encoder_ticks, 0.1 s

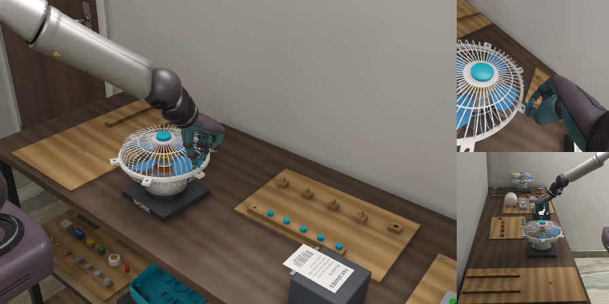R joints 20 11 -9 114 39 26 -56, 486 -157 169, 0 0 -100, 100 -6 0, 2, tips 15 35 124, 16 59 125, 7 45 62, -10 42 56, -22 42 51. Torso joints 635. Base. Camera -213 -782 751, 68 52 -52, 63 -78 3
2270,2169,1942,3344,2489,2348,1416,2,15,35,124,16,59,125,7,45,62,-10,42,56,-22,42,51,635,0,0,2048

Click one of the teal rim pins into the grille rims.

2272,2172,1944,3344,2492,2347,1411,1,16,49,119,18,45,120,7,45,62,-10,42,56,-21,41,52,635,0,0,2048
